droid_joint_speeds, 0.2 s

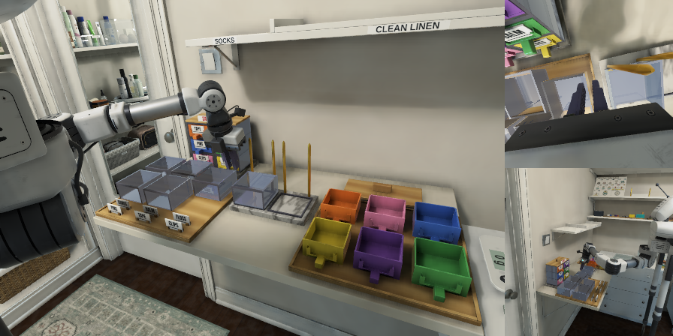R joints -58 91 83 109 99 87 129, 771 31 101, 26 0 -96, 0 -100 0, 14. Torso joints 656. Base. Camera 89 -408 456, 80 43 -42, 45 -89 -8

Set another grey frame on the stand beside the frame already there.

[-0.05, 0.00, 0.00, 0.07, 0.00, 0.00, -0.02, 0.87, 0.000, 0.000, 0.000, 0.00]
